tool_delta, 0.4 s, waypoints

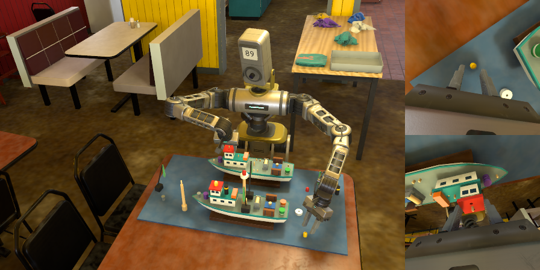R 63 1024 1449, 13 87 47, -97 0 26, 51. L 361 1156 1044, -31 94 -16, -47 0 88, 36. Base. Camera 1212, -4 55 84, 100 6 0

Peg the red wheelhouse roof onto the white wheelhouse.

R497500501500501501490 L500500500 B500500500
